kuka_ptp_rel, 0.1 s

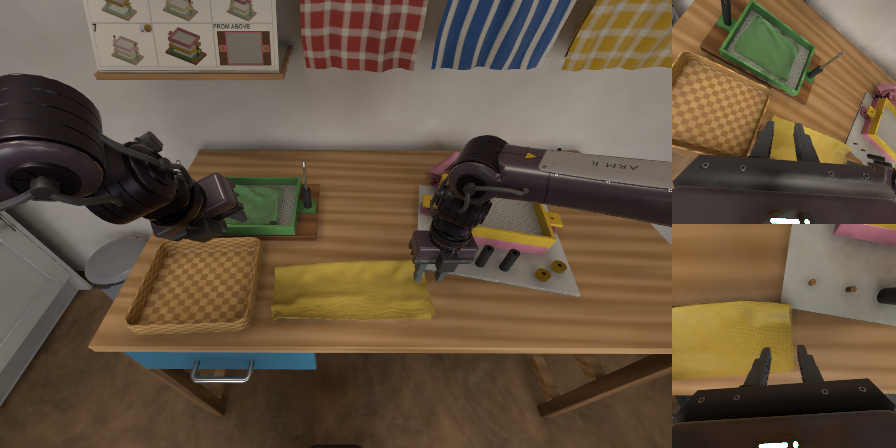R joints 101 43 -113 101 -72 6 -35, 482 -197 60, 0 4 -100, 3 -100 -4, 36. L joints 109 63 -91 131 -76 -10 1, 481 179 231, 54 -15 -83, 27 -90 34, 27. Torso joints 684. Base. Head 0 47. Camera 135 0 595, 68 0 -73, 0 -100 0

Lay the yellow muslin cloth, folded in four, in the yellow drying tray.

R: PTP_REL {A1 -0.14, A2 0.17, A3 0.06, A4 0.33, A5 0.16, A6 -0.56, A7 0.80}
L: PTP_REL {A1 0.02, A2 0.29, A3 0.13, A4 0.08, A5 0.15, A6 0.16, A7 -0.47}
